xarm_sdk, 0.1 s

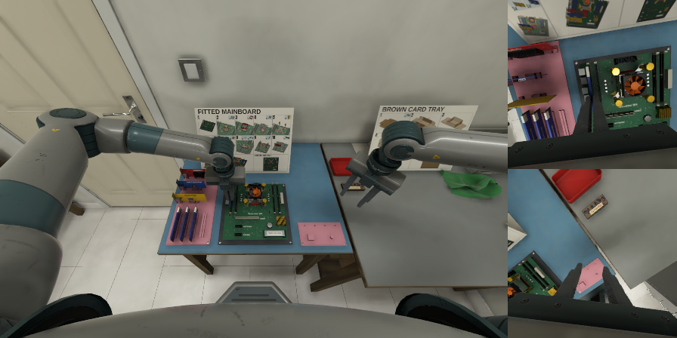R 435 -332 173, 0 0 -100, -71 -71 0, 50. L 494 93 76, 1 0 -100, 0 -100 0, 5. Base. Head 0 52. Camera 131 -2 719, 61 0 -79, 0 -100 0
right.set_servo_cartesian([435.2, -331.9, 172.8, -179.9, -0.1, -45.0])
right.set_gripper_position(331)
left.set_servo_cartesian([493.8, 92.8, 75.5, -179.8, -0.5, 0.0])
left.set_gripper_position(32)
base.move(0.0, 0.0, 0.0)
head.move(-0.1, 51.9)

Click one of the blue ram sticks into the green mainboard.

right.set_servo_cartesian([435.3, -331.8, 172.8, -179.9, -0.1, -45.0])
left.set_servo_cartesian([493.9, 93.0, 68.1, -179.8, -0.5, 0.0])
left.set_gripper_position(0)
